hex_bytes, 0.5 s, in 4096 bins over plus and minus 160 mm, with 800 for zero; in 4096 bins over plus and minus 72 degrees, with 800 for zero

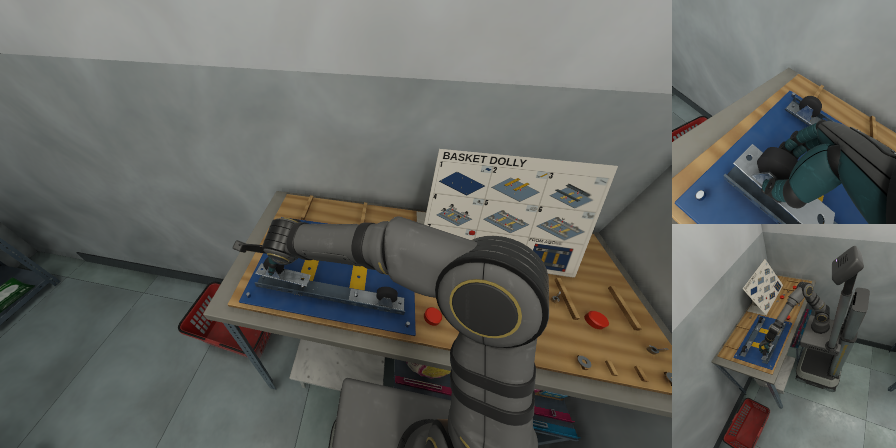R -153 526 375, -35 92 -14, 14 20 97, 23, tips 14 21 104, 20 58 105, 5 57 105. Base. Head 11 45. Camera 1495, 0 71 71, 100 0 0

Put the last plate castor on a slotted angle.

7F98078498098067F6E45800800800800800800800800800800800800800800
